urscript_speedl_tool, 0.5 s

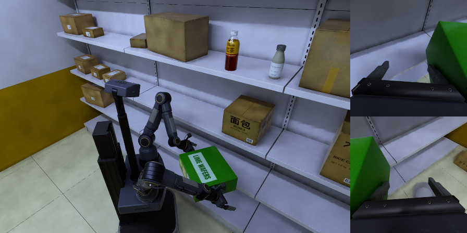R 251 1087 719, 71 67 21, 29 0 -96, 107. L 113 1086 1139, 76 61 23, 28 1 -96, 107. Camera 1880, -3 56 83, 100 5 0

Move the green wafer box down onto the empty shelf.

speedl(in_tool([-0.067, 0.000, 0.059, 0.00, 0.00, 0.00]), a=5) # right
rq_move(0) # right
speedl(in_tool([-0.069, 0.000, 0.055, 0.00, 0.00, 0.00]), a=5) # left
rq_move(0) # left
